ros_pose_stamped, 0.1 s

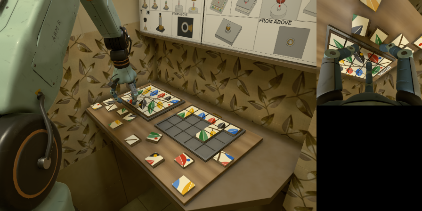R 498 268 876, 6 3 -100, 32 95 5, 57, tips 0 -36 146, 32 18 146, -32 18 146. Base. Camera -68 -288 1294, 70 50 -51, 54 -84 -9
pose: {position: {x: 0.4983, y: 0.2676, z: 0.8760}, orientation: {x: 0.162, y: 0.986, z: 0.022, w: 0.027}}
gripper: {position: 0.0566}
thumb: {thumb_x: 0.0000, thumb_y: -0.0361, thumb_z: 0.1463}
index: {index_x: 0.0318, index_y: 0.0179, index_z: 0.1464}
middle: {middle_x: -0.0318, middle_y: 0.0176, middle_z: 0.1462}
base: {forward: 0.0000, left: 0.0000, turn_left: 0.000}

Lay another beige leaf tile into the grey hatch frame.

pose: {position: {x: 0.4840, y: 0.3226, z: 0.8730}, orientation: {x: 0.157, y: 0.987, z: 0.020, w: 0.018}}
thumb: {thumb_x: 0.0000, thumb_y: -0.0365, thumb_z: 0.1462}
index: {index_x: 0.0319, index_y: 0.0180, index_z: 0.1463}
middle: {middle_x: -0.0311, middle_y: 0.0170, middle_z: 0.1462}
base: {forward: -0.0001, left: 0.0000, turn_left: 0.000}
